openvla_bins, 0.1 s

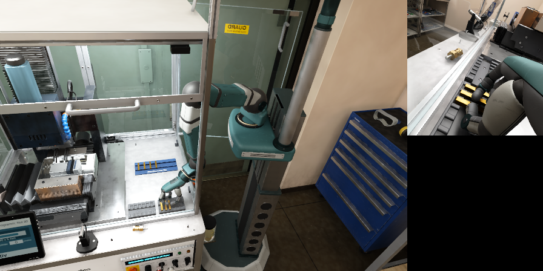R -159 317 1169, -14 96 23, -95 -6 -30, 1, tips 18 34 106, 19 55 107, 7 44 63. Base. Camera 1958, 7 -79 -62

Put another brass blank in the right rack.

124 113 132 134 128 132 26 128 128 128 128 133 128 128 128 132 128 128 128
